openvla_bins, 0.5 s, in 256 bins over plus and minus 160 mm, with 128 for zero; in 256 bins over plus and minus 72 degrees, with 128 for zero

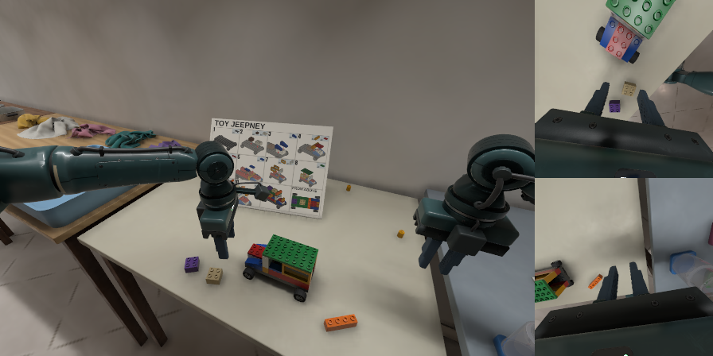R 305 156 392, 0 85 53, 91 22 -35, 21. L -92 148 489, 1 84 54, -9 54 -84, 50. Base. Camera 492, 0 -85 -53

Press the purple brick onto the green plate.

128 128 128 128 128 128 50 53 148 151 127 108 116 115 128 128 128
